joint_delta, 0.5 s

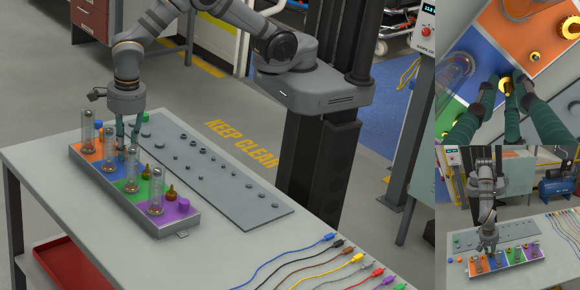R joints -29 32 48 88 -14 51 157, 621 56 55, 0 0 -100, 13 -99 0, 25. Torso joints 772. Base. Camera 1232 1496 990, -46 -74 -50, -87 48 9

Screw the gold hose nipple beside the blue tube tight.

R500500500499500500505510 B500500500
